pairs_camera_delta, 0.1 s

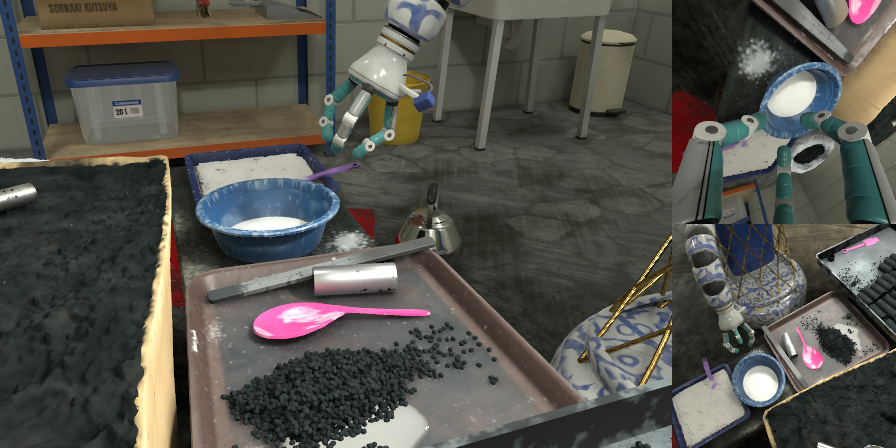R 10 -123 917, -49 83 27, -83 -35 -43, 44, tips 0 -30 146, 25 15 146, -26 15 146. Camera 454, 0 -89 -45

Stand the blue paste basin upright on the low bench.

position x=+0 y=-3 z=-2 rotation rx=-0.1 ry=+0.0 rz=+0.0 thumb thumb_x=+0 thumb_y=+0 thumb_z=+0 index index_x=+0 index_y=+0 index_z=+0 middle middle_x=+0 middle_y=+0 middle_z=+0
